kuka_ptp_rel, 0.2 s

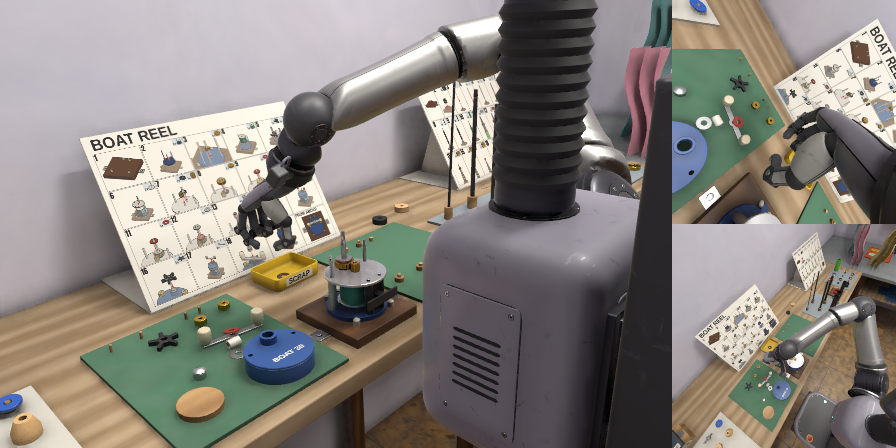R joints 142 35 51 117 -81 -51 60, 458 -30 116, -12 0 -99, 96 26 -12, 15, tips 14 20 91, 14 58 91, 5 36 62, -9 34 55. Torso joints 597. Base. Camera -158 409 429, 69 -64 -35, -69 -72 -5

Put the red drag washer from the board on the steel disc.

PTP_REL {A1 -3.66, A2 -9.68, A3 -1.05, A4 -5.56, A5 0.07, A6 -0.43, A7 11.49}
GRIP(14.7)
